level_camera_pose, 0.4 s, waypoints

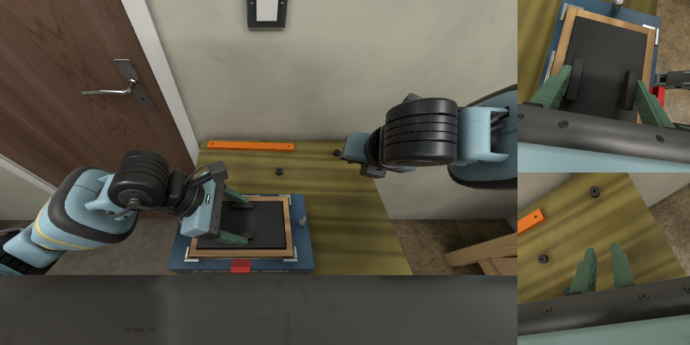R 230 344 281, 16 85 50, 95 0 -30, 20. L -38 398 159, 66 75 1, 1 0 -100, 80. Base. Head 0 54. Camera 513, 0 81 58, 100 0 0
R558586320516585550595500470020 L491599290566575501501500400080 B500500500 E500500

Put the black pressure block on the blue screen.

L491600290565576501501500400091
